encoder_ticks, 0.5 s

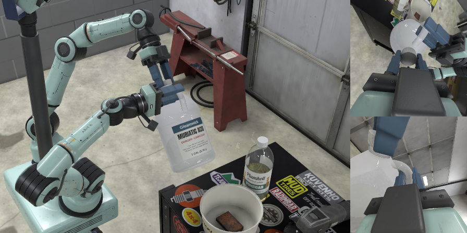R joints -20 -48 1 136 -99 28 -3, 291 -274 1331, 99 -15 -1, -1 -15 99, 22. L joints -36 27 21 57 5 80 -18, 299 -186 1316, -8 -68 -73, -93 -21 30, 42. Torso joints 336. Camera -400 -1193 2138, 47 63 -62, 80 -59 0
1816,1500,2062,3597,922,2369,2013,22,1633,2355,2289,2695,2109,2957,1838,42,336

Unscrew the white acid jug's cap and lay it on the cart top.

1817,1498,2065,3598,922,2368,2003,0,1584,2342,2195,2700,2165,2955,2383,32,336
